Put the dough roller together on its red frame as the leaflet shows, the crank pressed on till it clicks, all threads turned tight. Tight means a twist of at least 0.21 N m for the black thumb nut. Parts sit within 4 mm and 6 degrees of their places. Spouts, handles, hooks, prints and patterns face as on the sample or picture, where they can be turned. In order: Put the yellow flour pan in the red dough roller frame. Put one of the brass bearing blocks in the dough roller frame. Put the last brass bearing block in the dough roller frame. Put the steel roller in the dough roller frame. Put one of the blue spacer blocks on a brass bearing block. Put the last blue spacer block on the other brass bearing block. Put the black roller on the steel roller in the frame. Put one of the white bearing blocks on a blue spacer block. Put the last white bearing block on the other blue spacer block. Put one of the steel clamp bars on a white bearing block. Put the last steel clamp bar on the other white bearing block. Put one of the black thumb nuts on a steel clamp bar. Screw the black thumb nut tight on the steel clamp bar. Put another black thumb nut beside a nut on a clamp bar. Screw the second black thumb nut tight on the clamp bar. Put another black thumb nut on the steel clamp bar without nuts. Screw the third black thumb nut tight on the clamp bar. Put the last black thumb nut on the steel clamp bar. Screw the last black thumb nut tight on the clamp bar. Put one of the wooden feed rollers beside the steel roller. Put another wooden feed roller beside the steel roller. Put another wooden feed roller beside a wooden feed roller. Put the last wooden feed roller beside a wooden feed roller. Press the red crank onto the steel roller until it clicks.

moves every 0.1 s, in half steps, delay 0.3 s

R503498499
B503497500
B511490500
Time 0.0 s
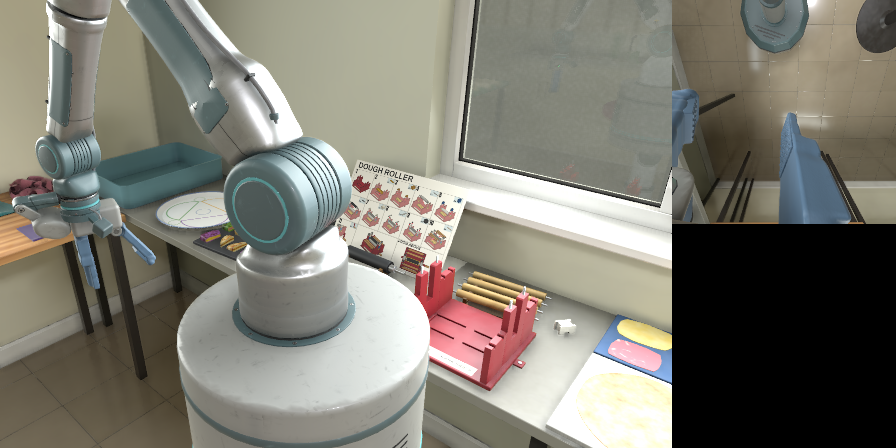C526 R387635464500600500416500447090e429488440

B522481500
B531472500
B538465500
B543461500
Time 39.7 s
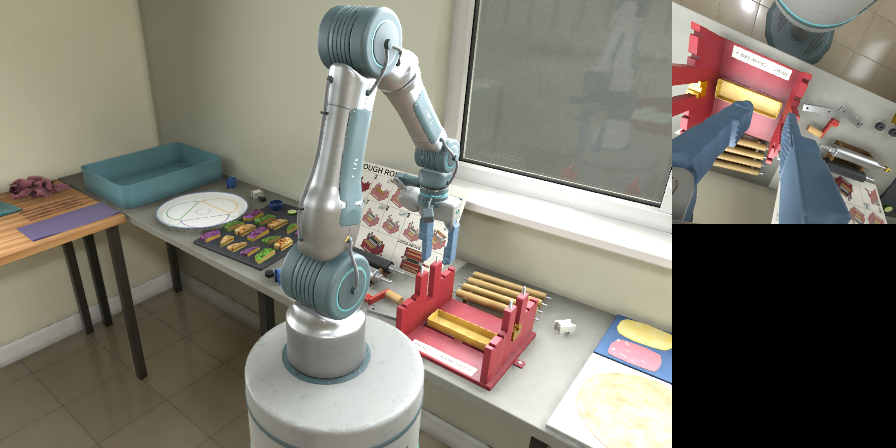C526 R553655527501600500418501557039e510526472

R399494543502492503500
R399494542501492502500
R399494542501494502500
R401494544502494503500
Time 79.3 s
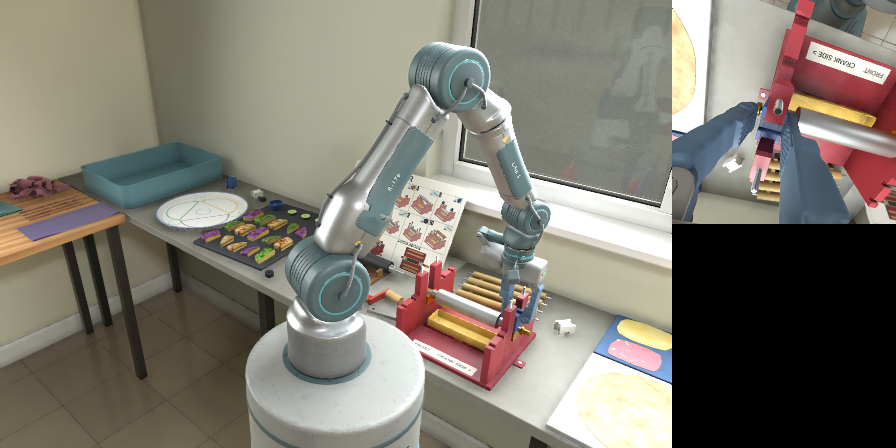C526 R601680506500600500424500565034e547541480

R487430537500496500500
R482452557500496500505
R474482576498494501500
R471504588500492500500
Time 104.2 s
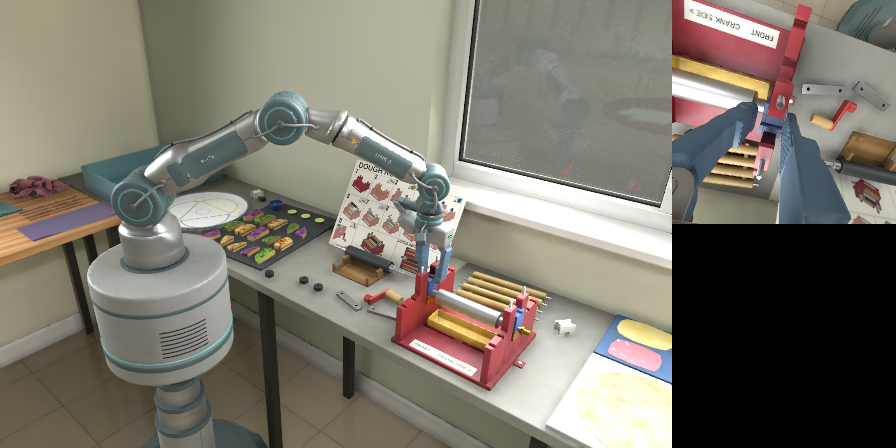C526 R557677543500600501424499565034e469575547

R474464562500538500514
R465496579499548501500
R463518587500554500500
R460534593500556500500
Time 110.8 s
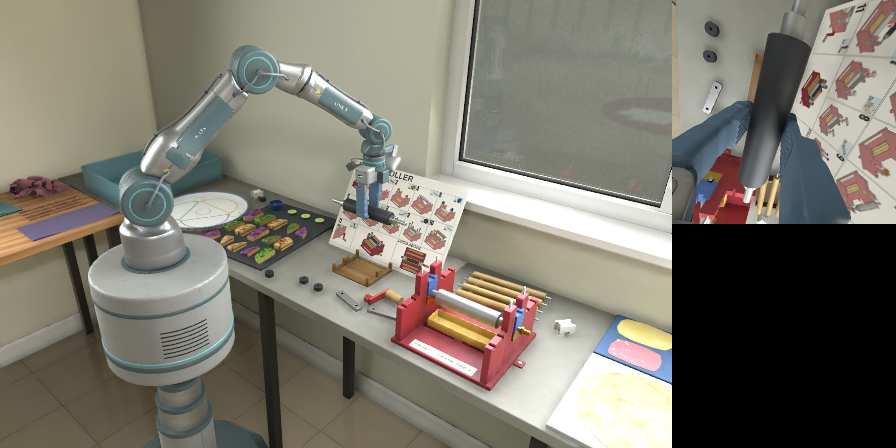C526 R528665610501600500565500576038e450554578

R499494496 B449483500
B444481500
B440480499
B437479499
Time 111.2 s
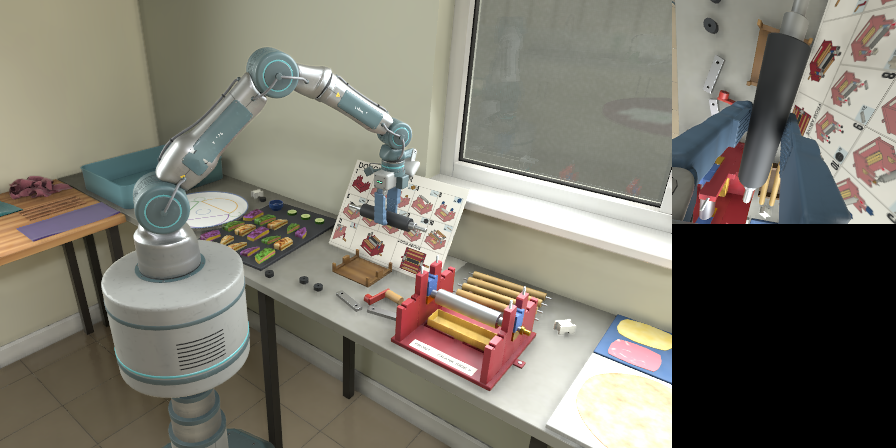C526 R542665598501600500565500576038e462554568

B435479500
B435479500
B437479500
B440480500
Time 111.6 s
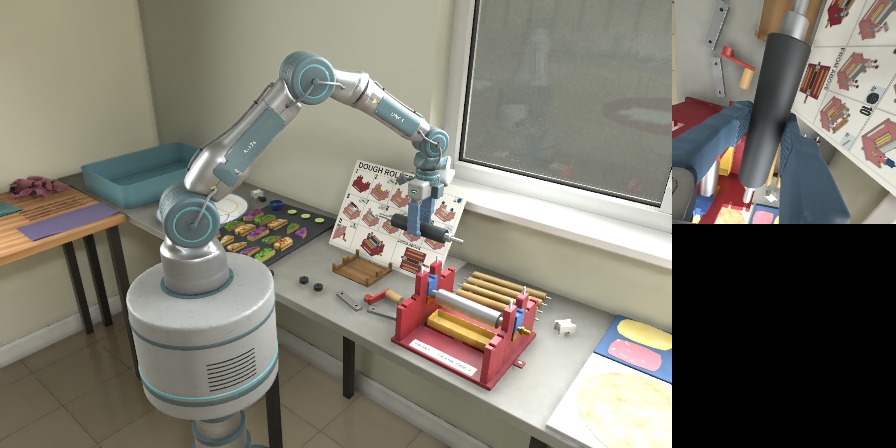C526 R564665580501600500565500576038e483554551

B444481500
B450483500
B457485500
B464488499
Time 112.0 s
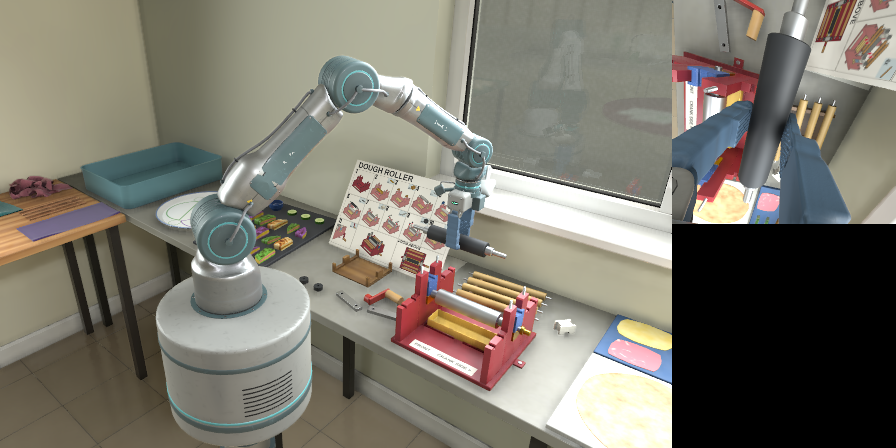C526 R586665562500600500565500576038e506554532

B472491499
B482494500
B492497500
hold
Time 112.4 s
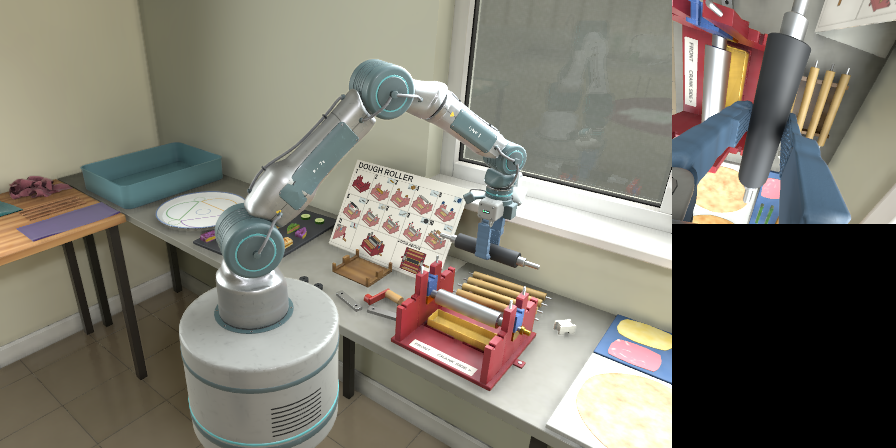C526 R601665550500600500565500576038e521554519

hold
hold
hold
R491492492
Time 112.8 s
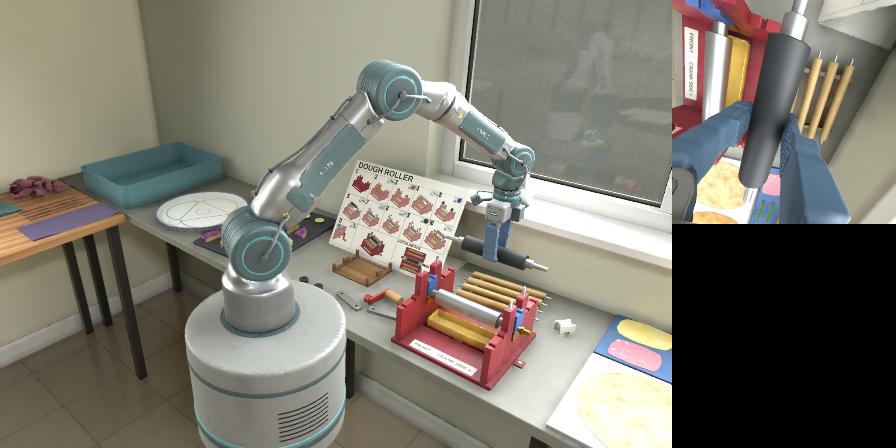C526 R604665548501600500565500576038e525554516

R482486482
R470478468
R460474453
R448476439
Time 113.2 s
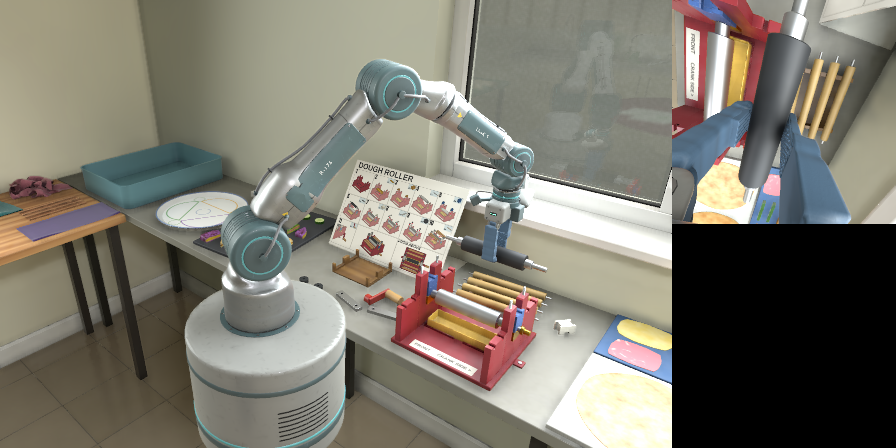C526 R603664547501600500565500576038e525553516

R443482430
R447502438
R457520450
R471534467
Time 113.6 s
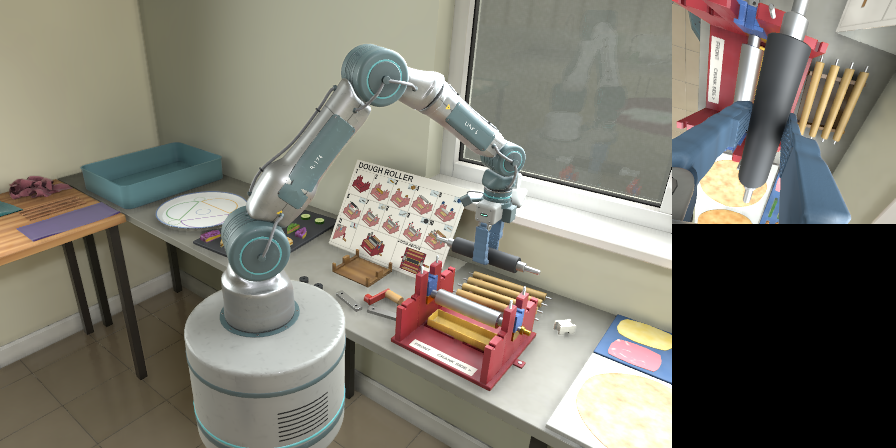C526 R594660536501600500565499576038e518546510

R482536479
R489526491
R495512497
R497502500
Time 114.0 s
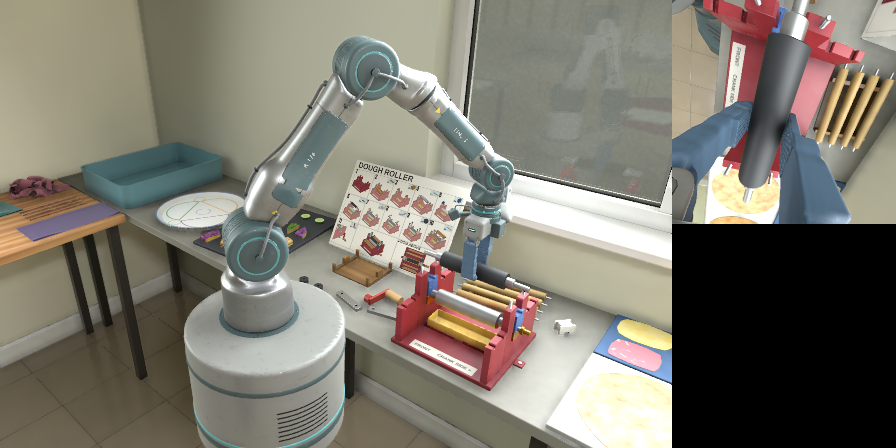C526 R586666526501600500565499576038e513542505

R497500500
hold
hold
R497494500
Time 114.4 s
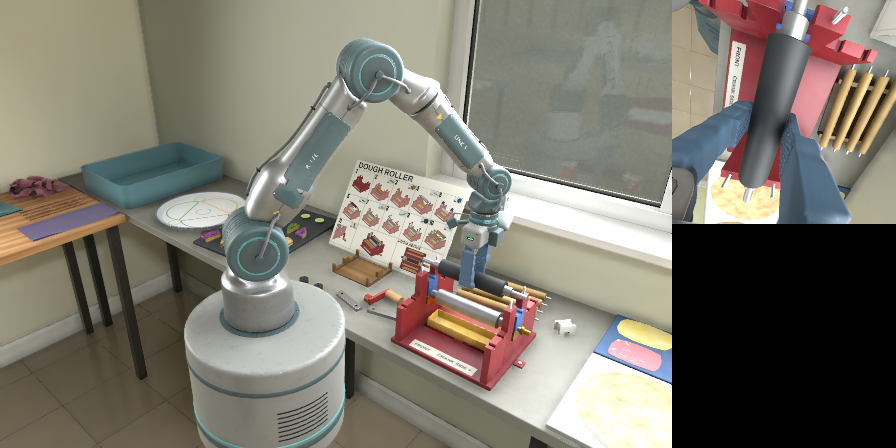C526 R585670525501600500565500576038e515543505

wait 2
R497498500501500502500
R496500498
R497504497
R499506498
R497510500
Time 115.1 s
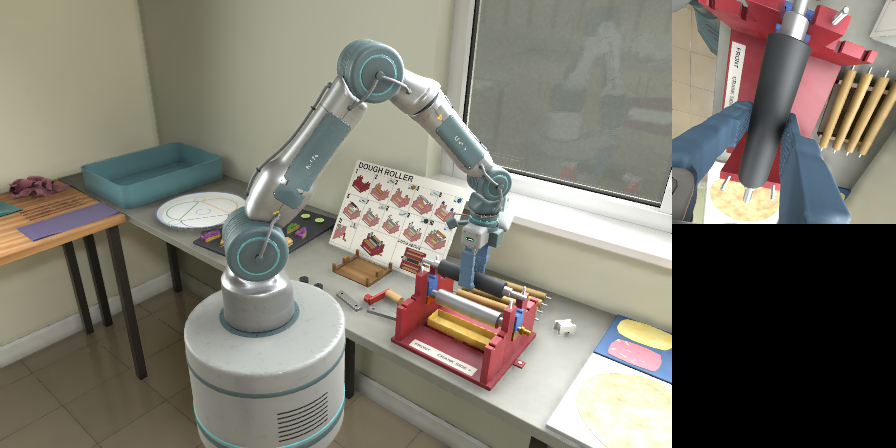C526 R585670525500600500565500576038e515543505

R497512500
R497514500
R500514500
R499516498
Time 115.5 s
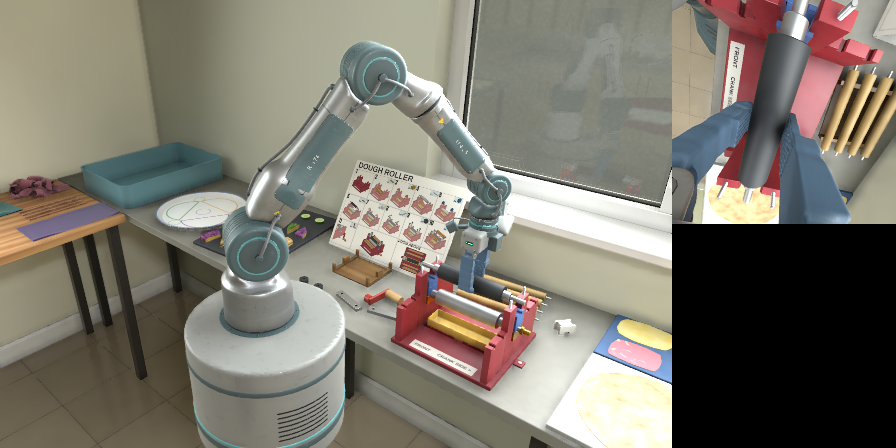C526 R585673525500600501565500576038e517544505

R497514500
R497514500
R497512500
R497506500
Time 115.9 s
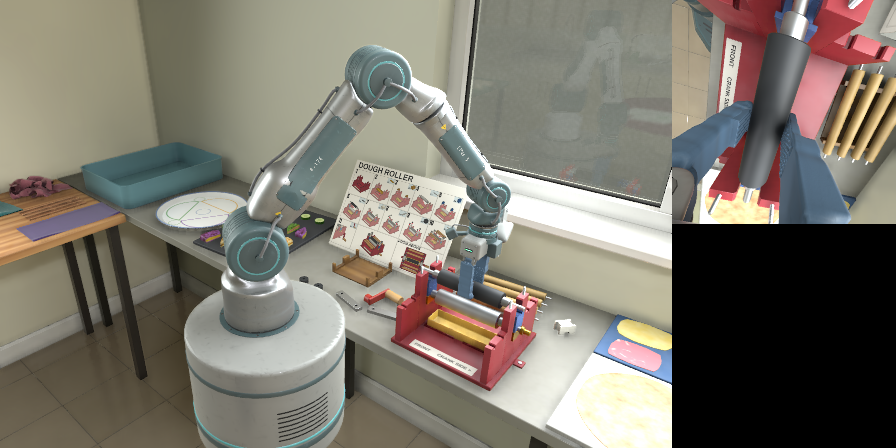C526 R585677525500600501565500576038e519546506

hold
hold
hold
R498498501500500500510
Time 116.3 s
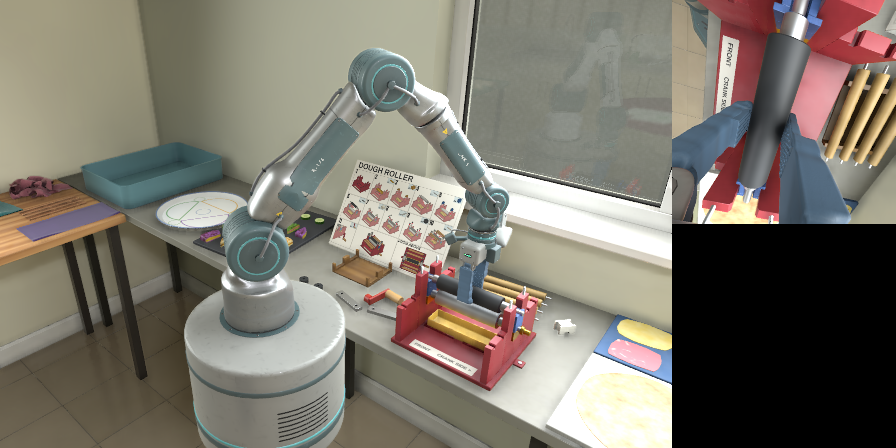C526 R585680525500600500565500576038e521547507

R500498503500500500508
hold
hold
hold
R499498498
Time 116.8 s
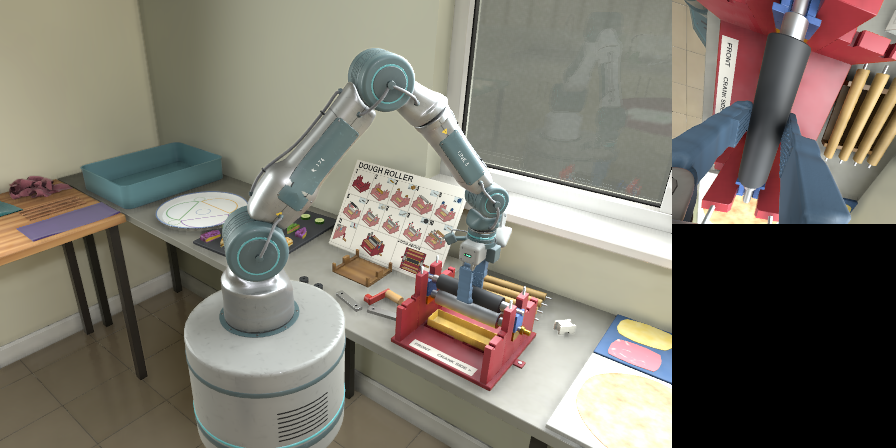C526 R585680525501600500565499576038e521547507

hold
hold
hold
hold
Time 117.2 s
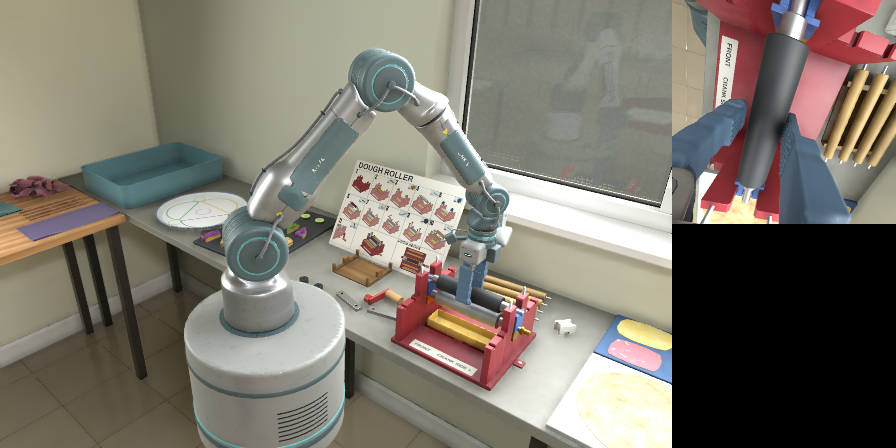C526 R585680526500600500565500576046e521547507

R497490500
R500480500500498500500
R508462501500494500500
R521450503500492500500
R541446505500484500500
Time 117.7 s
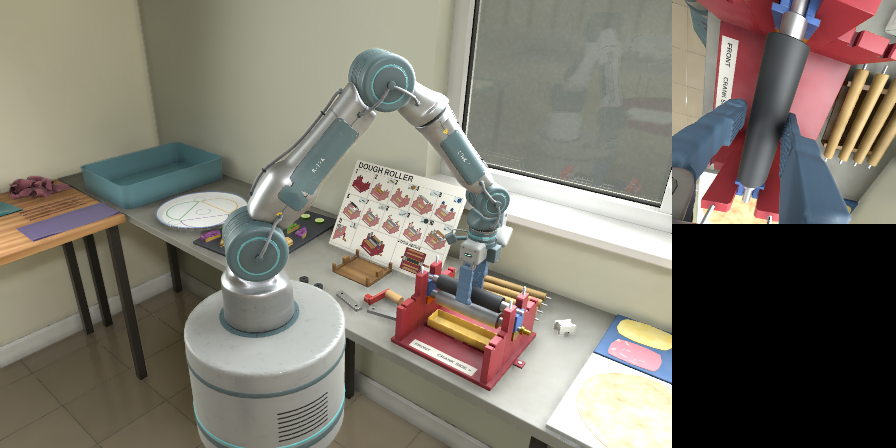C526 R585680525500600500565500576046e521547507

R561448510500474500493
R579458514500468500500
R591472515500462500500
R598482516500460500500
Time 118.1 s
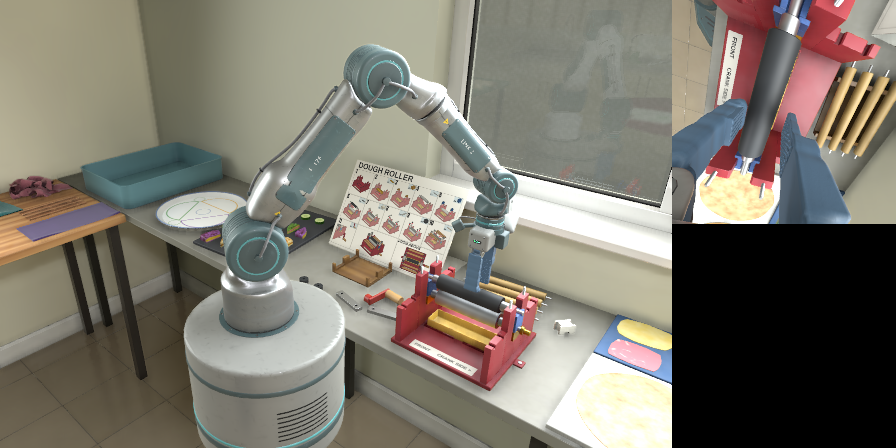C526 R591670526500600500559500580046e519546506

R602486515502458499500
R602488516501458497500
R600490517499458498500
R597498517500460498500
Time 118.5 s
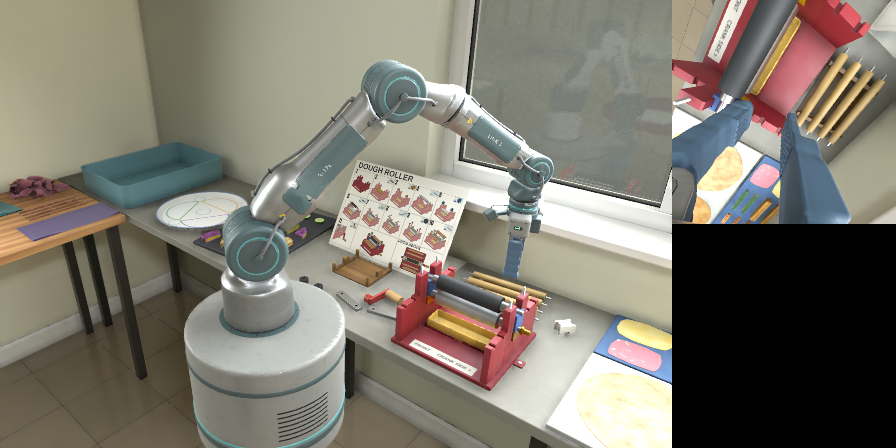C526 R607664529499600500539500592039e529555508

R592512516502462498500
R577536513502468498500
R558558510500476498500
R536578507500486498500
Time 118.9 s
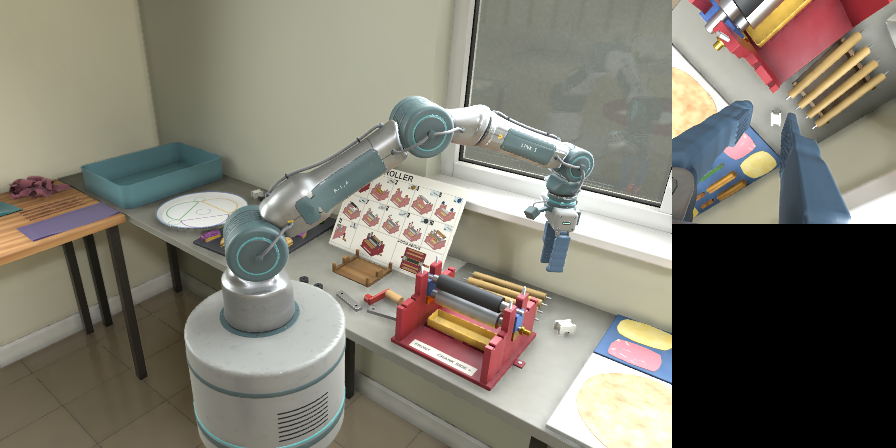C526 R633662533499600500504500600039e543574510

R518592504500494498500
R504596503500498498500
R498592502
R496578501
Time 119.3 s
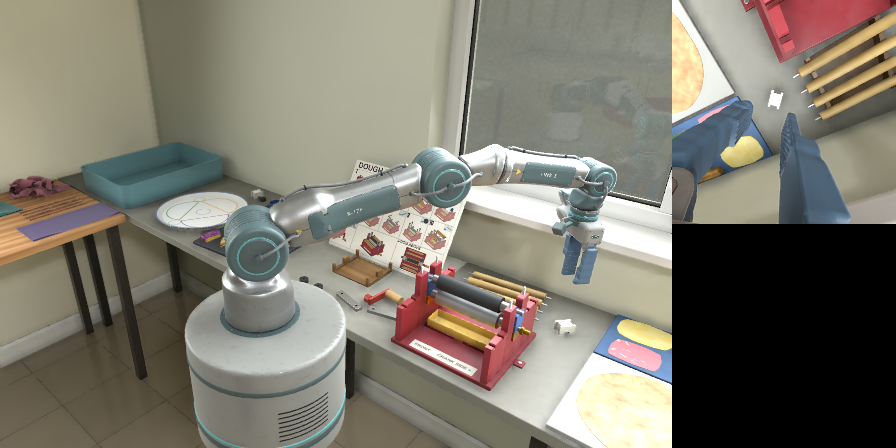C526 R646674535499600500485500599039e554601512

R496560499500500498500
R496536499
R496516499
hold
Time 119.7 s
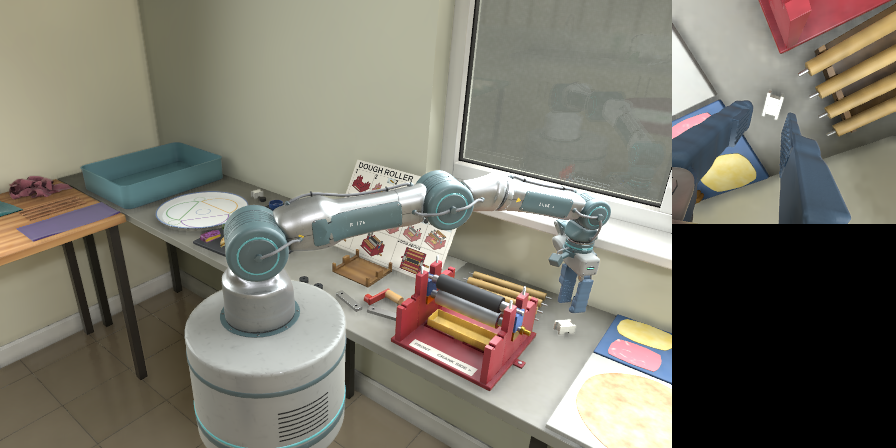C526 R647695536499600500484500599039e557612513

R496500501
hold
R494498499
R494496499
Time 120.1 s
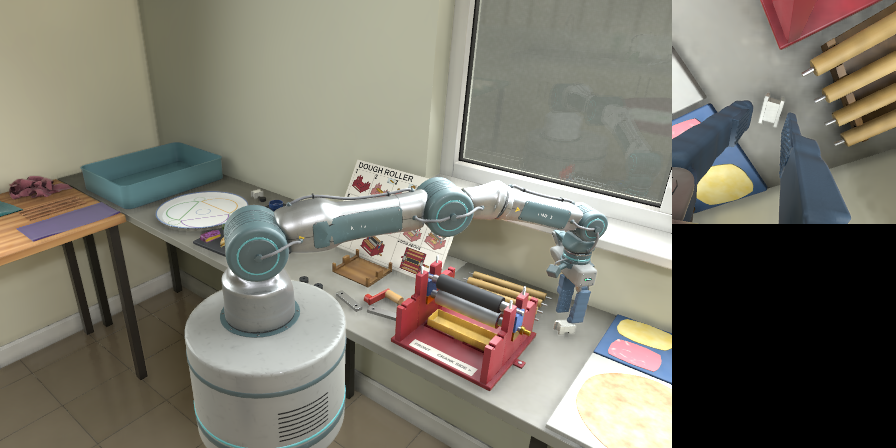C526 R647700536500600500484500599039e557616513

hold
hold
hold
hold
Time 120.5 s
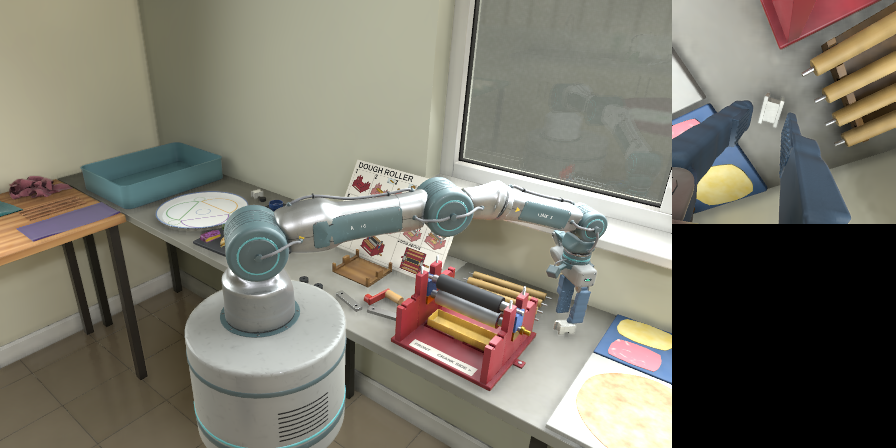C526 R647700536500600500484500599039e557615513

R492496501
hold
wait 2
R494502499
R494508497
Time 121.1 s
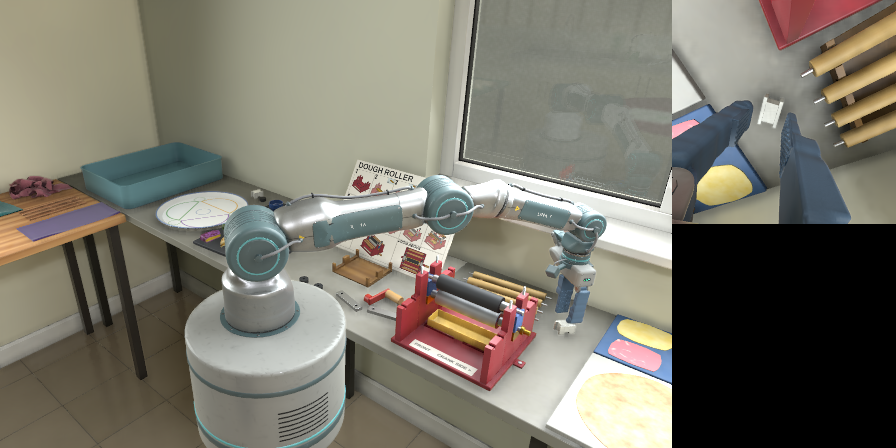C526 R647700536500600500484500599039e557614513

R497518495
R497524495
R496526497
R496522497
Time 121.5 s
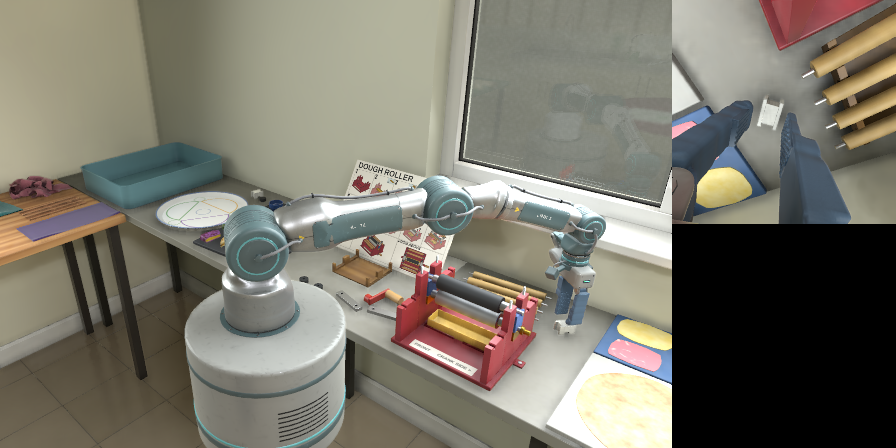C526 R647702535500600500484500599039e557615513

R494518497
R496508499500502498478
R496502499
R494498497
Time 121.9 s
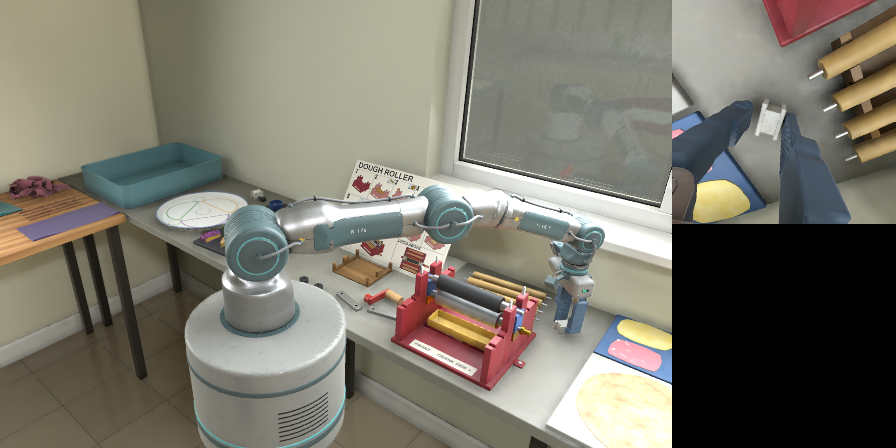C526 R647708535499600500484500599039e557620513

hold
hold
hold
hold
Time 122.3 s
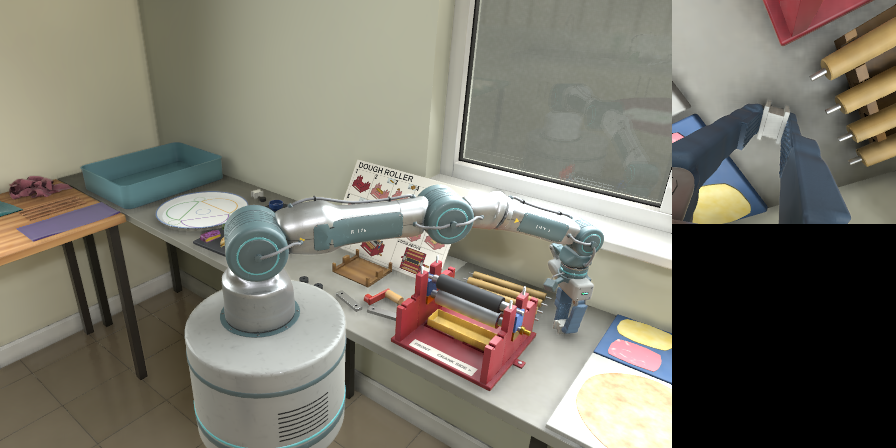C526 R647709534500600500485500599026e557620512

hold
R496488499
R496476499
R496458499
R494440499
R494418499
R494402499
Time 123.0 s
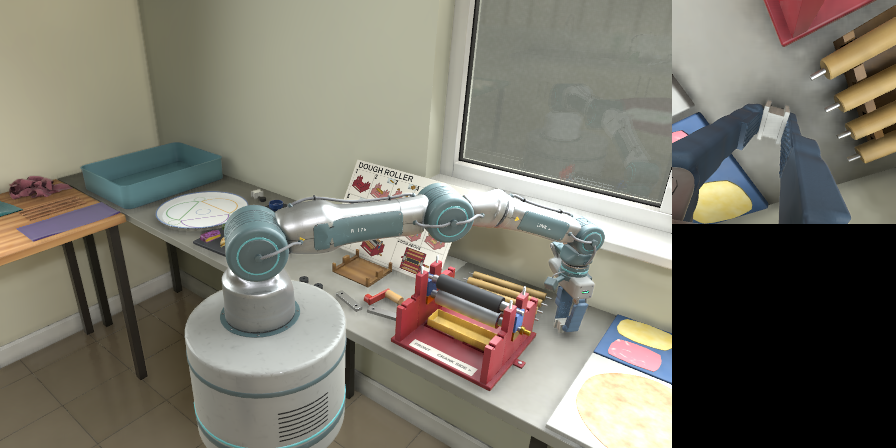C526 R647707534500600500485500599026e557618512

R490396498500504502500
R486398496500510502500
R481404489500522500500
R474414481500536500500
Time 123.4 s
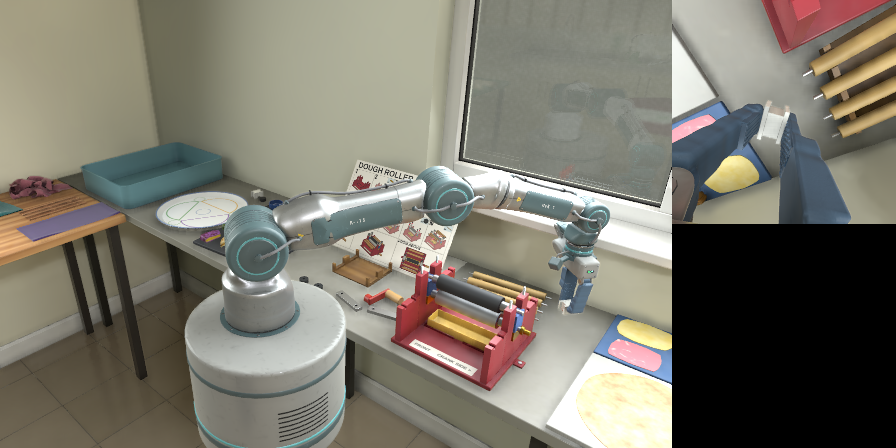C526 R647691534501600500485500599026e556607512

R464432474500552500500
R458450471500564500500
R454464468498570500500
R454474467498572501500
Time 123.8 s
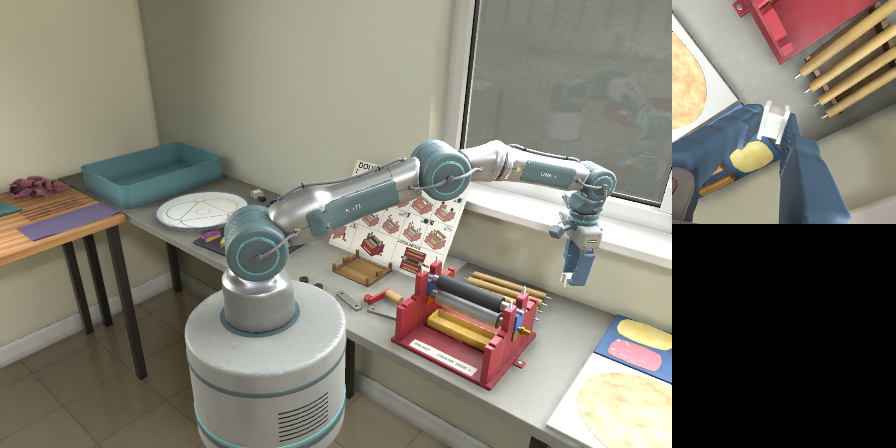C526 R644671532500600501502499600026e552591510

R453482465500572500500
R452484466500572500500
R453482466500574500500
R454482467500574500500
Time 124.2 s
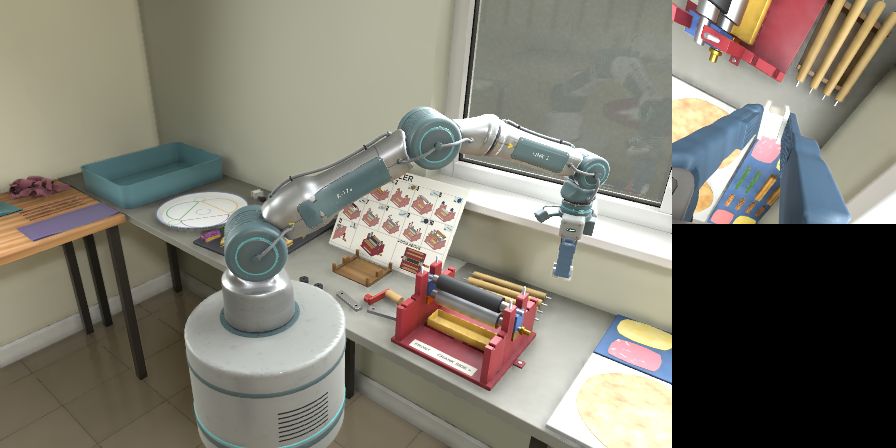C526 R635663525501600500551499586026e544574506

R454484465500574500500
R453484464500574500500
R454484467500572500500
R454486466502572502500
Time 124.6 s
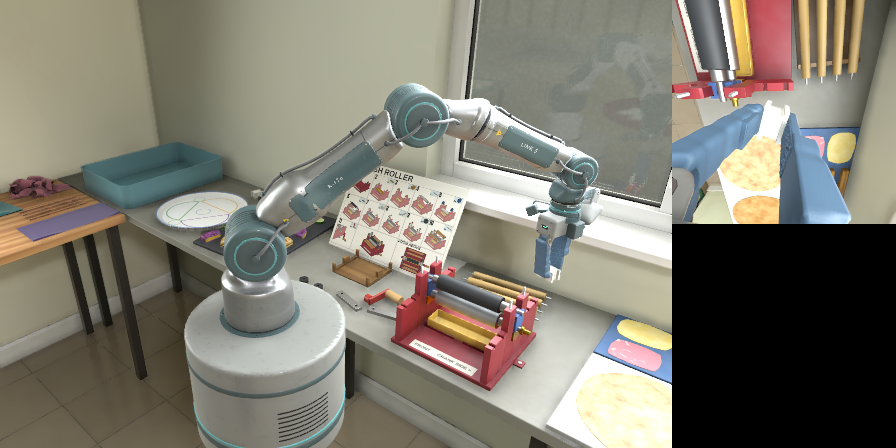C526 R626660517501600501589499546026e537562502

R454490465502574502500
R455496465500572500500
R459508470500564500500
R463522475500556500500
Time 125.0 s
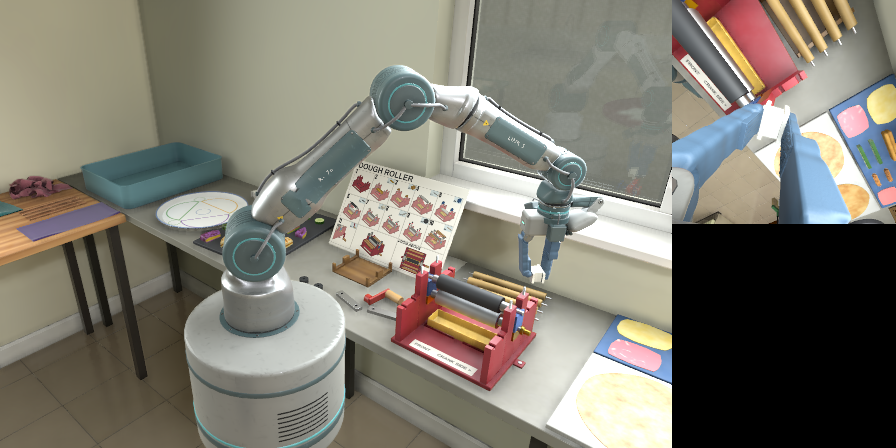C526 R616657509501600501600499492026e529553498

R472532480500542500500
R481534489498528501500
R488524494498514501500
R496512498500504500500
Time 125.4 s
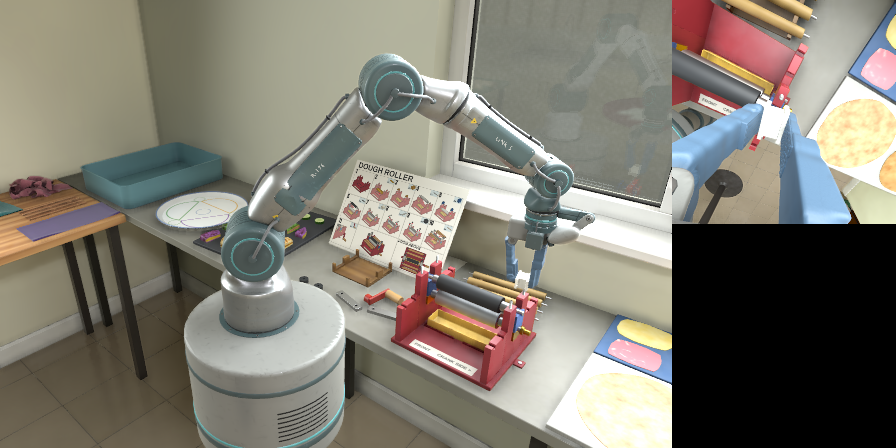C526 R608660503502600501584499446026e524548495

R497504500
R497502500
hold
hold
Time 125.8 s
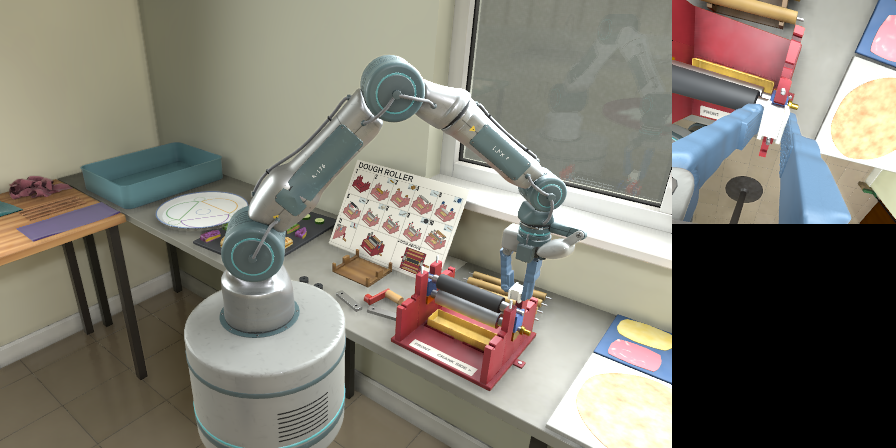C526 R606666501502600501576499435026e525549494

hold
hold
hold
R498496501
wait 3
R498498501
R498498501498502501500
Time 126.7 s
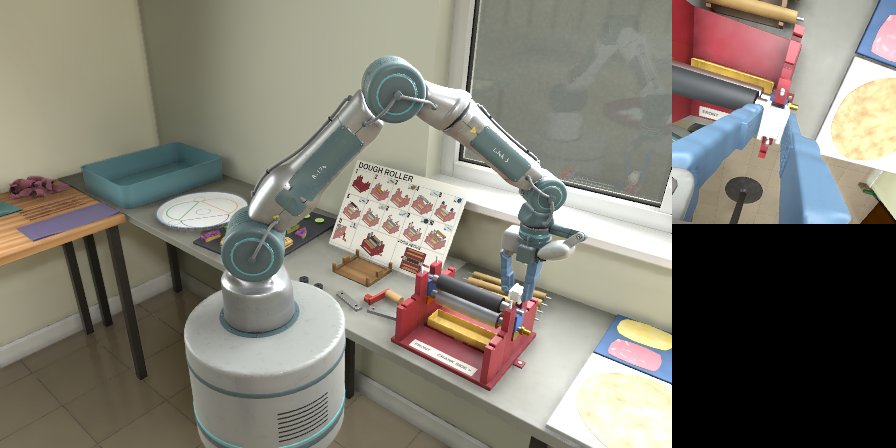C526 R606666501502600501576499435026e525549494

R498502501
R498508501
R498512501
R497512500
R497506500
hold
